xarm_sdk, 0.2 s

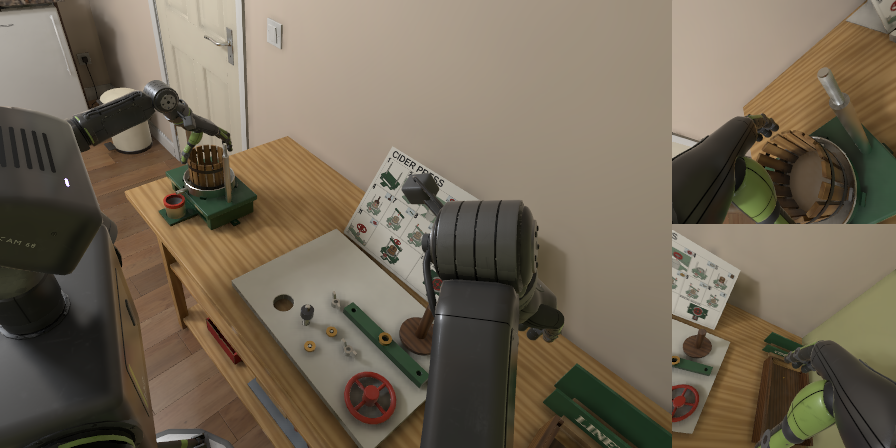R 487 -219 463, 0 0 -100, 100 0 0, 96, tips 15 -12 123, 21 106 124, 4 106 125, -13 107 122, -28 104 102. L 331 663 176, -4 0 -100, -95 -30 3, 96, tips 15 24 116, 21 -118 117, 4 -118 118, -12 -119 114, -27 -112 96. Base. Camera 172 -366 856, 39 63 -67, 90 -42 12
right.set_servo_cartesian([486.9, -218.8, 463.3, -179.9, 0.0, 90.0])
right.set_gripper_position(850)
right.move_thumb(15.0, -12.0, 123.1)
right.move_index(21.1, 105.6, 124.2)
right.move_middle(4.0, 106.3, 125.3)
right.move_ring(-12.5, 106.7, 121.6)
right.move_little(-28.1, 104.4, 102.2)
left.set_servo_cartesian([331.2, 662.8, 175.6, 178.1, 0.9, -72.6])
left.set_gripper_position(850)
left.move_thumb(15.0, 24.3, 116.3)
left.move_index(21.0, -117.7, 116.5)
left.move_middle(4.4, -118.0, 118.3)
left.move_ring(-12.1, -118.7, 114.5)
left.move_little(-27.3, -112.2, 96.5)
base.move(0.0, 0.0, 0.0)

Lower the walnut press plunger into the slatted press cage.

right.set_servo_cartesian([486.9, -218.9, 463.3, -179.9, 0.0, 90.0])
left.set_servo_cartesian([330.4, 662.1, 197.1, 177.9, 0.8, -72.7])
left.move_thumb(15.0, 24.3, 116.4)
left.move_index(20.9, -117.6, 116.5)
left.move_middle(4.4, -118.0, 118.4)
left.move_ring(-12.2, -118.7, 114.4)
left.move_little(-28.0, -115.0, 93.8)
base.move(-0.1, 0.1, 0.0)
